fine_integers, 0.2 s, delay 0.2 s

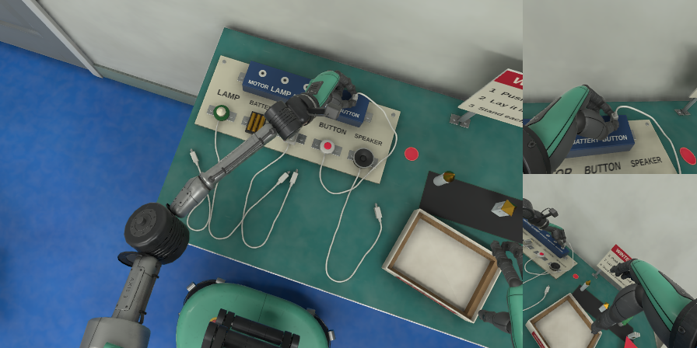R 437 -313 295, 34 6 -94, 92 16 34, 96, tips 15 -12 123, 21 106 124, 4 106 125, -13 107 122, -28 104 102. L 764 -30 73, 18 -68 -71, -98 -17 -9, 0, tips 17 -37 124, 16 -59 126, 7 -45 62, -10 -43 56, -22 -42 51. Base. Camera 366 48 994, 17 7 -98, 31 -95 -1
43686,-31256,29514,18580,22140,3914,9600,1495,-1205,12306,2111,10567,12423,396,10635,12532,-1253,10671,12162,-2814,10437,10222,76353,-3006,7312,19307,-16847,8857,5,1688,-3678,12436,1595,-5868,12566,656,-4499,6217,-1016,-4266,5581,-2203,-4187,5114,0,0,0

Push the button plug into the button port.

43730,-31266,29491,18582,22142,3911,9600,1492,-1200,12307,2113,10562,12425,393,10631,12533,-1256,10666,12164,-2816,10434,10224,76370,-3026,6986,19320,-16838,8818,19,1683,-5485,11773,1895,-4010,11873,652,-4500,6206,-1063,-4218,5608,-2141,-4104,5134,0,-11,-2
